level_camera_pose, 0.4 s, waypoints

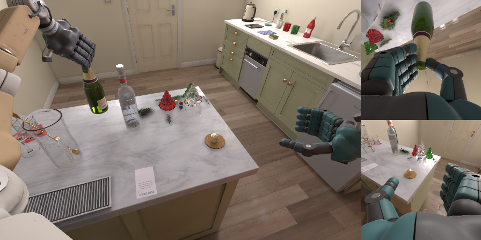R 415 449 454, -69 26 68, 69 -6 72, 124, tips 0 -76 180, 43 73 184, 14 73 184, -14 73 184, -43 73 184. L -433 324 774, 12 85 51, -98 0 22, 20, tips 0 26 179, 43 -20 183, 14 -20 183, -14 -20 183, -43 -20 183. Camera 655, 0 66 75, 100 0 0
R604612364431526568569494572124t500500500i500500500m500500500r500500500l500500500 L392581444512585551402500522020t500500500i500500500m500500500r500500500l500500500

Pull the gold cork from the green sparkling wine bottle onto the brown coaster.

R604612363432526568569494572125t500499500 L391581443512585552402500522006t500477491i500510497m500511496r500511496l500510497
